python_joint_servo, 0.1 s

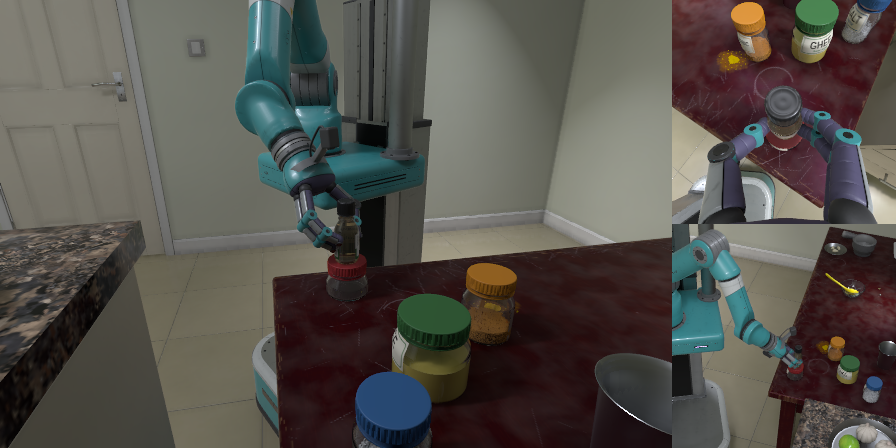R joints -45 41 115 94 41 -69, 296 416 843, -7 72 -69, 99 10 1, 24, tips 0 -19 122, 10 20 123, -10 19 123. Torso joints 511. Camera 581 787 1039, -55 -75 -36, -80 60 -2
arm.servo_j([-0.787, 0.713, 2.013, 1.643, 0.713, -1.198])
arm.gripper.move(0.024)
arm.move_thumb(0.000, -0.019, 0.122)
arm.move_index(0.010, 0.020, 0.123)
arm.move_middle(-0.010, 0.019, 0.123)
torso.move(0.511)

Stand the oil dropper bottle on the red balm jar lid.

arm.servo_j([-0.788, 0.709, 2.013, 1.637, 0.710, -1.188])
arm.gripper.move(0.010)
arm.move_thumb(0.000, -0.006, 0.117)
arm.move_index(0.010, 0.009, 0.119)
arm.move_middle(-0.010, 0.009, 0.120)
